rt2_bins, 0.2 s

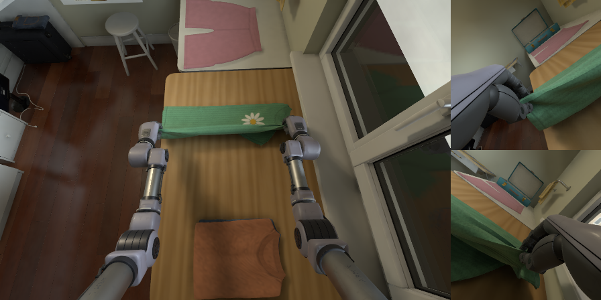R 642 -297 100, 39 1 -92, 92 1 39, 0, tips 16 45 122, 22 59 126, 5 58 126, -11 52 122, -29 52 109. L 635 286 101, 39 1 -92, -92 -1 -39, 0, tips 16 -44 122, 22 -60 126, 5 -58 126, -11 -53 122, -29 -53 109. Base. Camera 216 -2 921, 36 -1 -93, -4 -100 0

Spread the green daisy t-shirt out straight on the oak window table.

0 118 128 119 126 131 128 255 128 128 128 128 128 128 128 128 128 128 128 128 128 128 128 118 128 119 128 132 128 255 128 128 128 128 128 128 128 128 128 128 128 128 128 128 128 128 128 128
